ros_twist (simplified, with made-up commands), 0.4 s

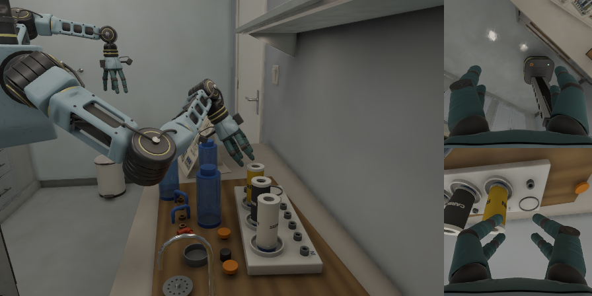R 543 -376 177, 39 -38 -84, 70 71 0, 45, tips 19 -31 131, 19 31 131, -19 31 131, -19 -31 131. L 447 319 326, 0 0 -100, 0 -100 0, 112, tips 19 66 131, 19 -66 131, -19 -66 131, -19 66 131. Base. Camera -50 -930 470, 63 71 -32, 74 -67 0

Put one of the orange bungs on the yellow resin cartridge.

right_twist: {linear: {x: 0.203, y: 0.121, z: -0.110}, angular: {x: -0.01, y: -0.09, z: 0.86}}
right_gripper: {position: 0.044}
right_thumb: {thumb_x: 0.000, thumb_y: 0.003, thumb_z: 0.000}
right_index: {index_x: 0.000, index_y: -0.003, index_z: 0.001}
right_middle: {middle_x: 0.000, middle_y: 0.000, middle_z: 0.000}
right_ring: {ring_x: 0.000, ring_y: 0.002, ring_z: -0.002}
left_twist: {linear: {x: 0.001, y: 0.001, z: -0.001}, angular: {x: 0.00, y: 0.00, z: 0.00}}
left_gripper: {position: 0.112}
left_thumb: {thumb_x: 0.000, thumb_y: 0.000, thumb_z: 0.000}
left_index: {index_x: 0.000, index_y: 0.000, index_z: 0.000}
left_middle: {middle_x: 0.000, middle_y: 0.000, middle_z: 0.000}
left_ring: {ring_x: 0.000, ring_y: 0.000, ring_z: 0.000}
cmd_vel: {linear: {x: 0.000, y: 0.000}, angular: {z: 0.000}}
